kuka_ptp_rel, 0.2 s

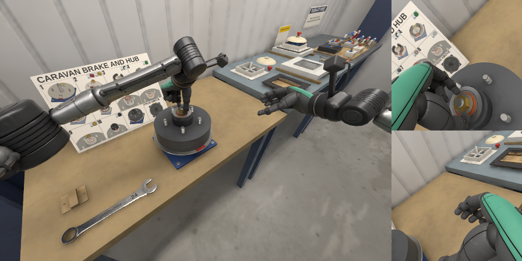R joints 36 75 -29 119 62 -36 85, 560 -220 209, 31 75 -58, 92 -39 -1, 75, tips 15 2 125, 21 91 125, 4 92 126, -12 92 122, -28 93 108. L joints 87 20 -72 89 41 -104 86, 586 48 180, 0 0 -100, -88 -48 0, 21, tips 15 -22 125, 15 -72 125, 6 -44 74, -10 -40 66, -22 -39 60. Torso joints 230. Base. Head 0 36. Camera 149 0 485, 72 0 -69, 0 -100 0

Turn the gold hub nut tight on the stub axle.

R: PTP_REL {A1 0.06, A2 -0.07, A3 -0.01, A4 -0.01, A5 -0.03, A6 -0.09, A7 0.00}
L: PTP_REL {A1 -0.05, A2 -2.32, A3 0.29, A4 -2.75, A5 -0.98, A6 -3.56, A7 4.86}
L: GRIP(21.6)
